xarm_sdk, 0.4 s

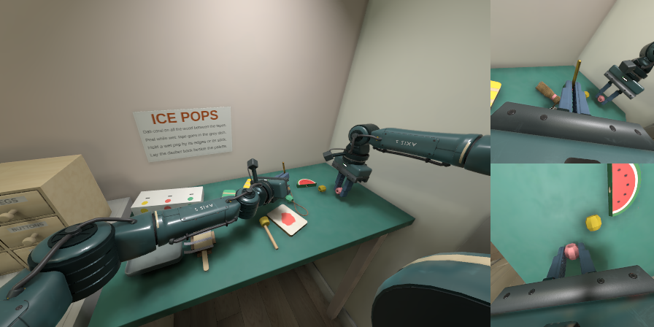R 416 -529 34, 3 4 -100, 98 -21 2, 23. L 501 -340 90, 46 -88 -11, -82 -47 33, 4. Base. Camera 114 -35 399, 81 -33 -48, -38 -92 0
right.set_servo_cartesian([416.3, -528.6, 33.7, 179.1, -2.8, 77.8])
right.set_gripper_position(181)
left.set_servo_cartesian([500.6, -340.0, 90.5, 107.6, -69.6, 11.0])
left.set_gripper_position(32)
base.move(0.0, 0.0, 0.0)

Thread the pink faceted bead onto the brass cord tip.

right.set_servo_cartesian([435.6, -494.9, 72.1, 177.9, -16.7, 70.9])
right.set_gripper_position(11)
left.set_servo_cartesian([500.5, -339.9, 90.7, 107.6, -69.6, 11.0])
left.set_gripper_position(1)
base.move(-0.2, 0.0, 0.0)
